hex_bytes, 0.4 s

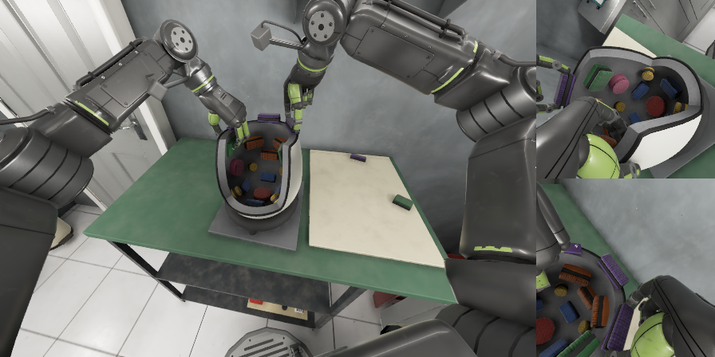R 63 205 439, 2 99 -12, -16 12 98, 40, tips 15 10 124, 15 85 125, 6 45 63, -10 43 56, -22 42 51. L -105 256 429, -12 96 26, -95 -19 26, 26, tips 12 -22 124, 20 -63 124, 6 -63 124, -10 -43 56, -22 -42 51. Base. Camera 500, 0 68 73, 100 0 0

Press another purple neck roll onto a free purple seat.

8037FF837800800800BCE7FC7FE8007FC8077FE8008008008008008008008008008027FC7FC800800800E1180D80980A800800800800800800800800800800800800800800800
